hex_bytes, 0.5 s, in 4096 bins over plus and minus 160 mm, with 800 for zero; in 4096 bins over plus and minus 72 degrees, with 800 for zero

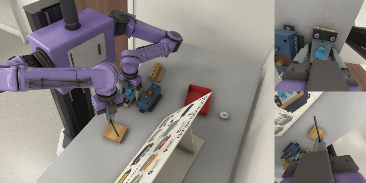R -92 662 499, -1 100 0, -89 0 -45, 4. L -23 794 748, -1 100 -1, -86 0 51, 76. Base. Camera 808, 1 72 69, 100 -1 0

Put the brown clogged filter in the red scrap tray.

800800800800800800FF87C1704448800800800318800800800
